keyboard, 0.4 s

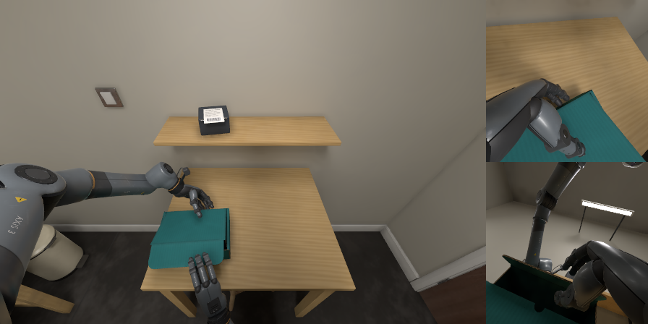R -145 618 206, -46 7 89, 0 -100 7, 42, tips 17 18 123, 26 76 125, 6 76 125, -15 76 121. L -154 635 415, 53 58 -62, -20 -62 -76, 83, tips 17 3 123, 28 -96 125, 6 -96 125, -17 -96 121. Base. Head 0 42. Camera 1521, 0 67 74, 100 0 0

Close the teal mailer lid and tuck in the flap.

R> a2 w4 x1 thumb 0 2 0 middle 0 -1 0 ring -1 -1 0 L> x1
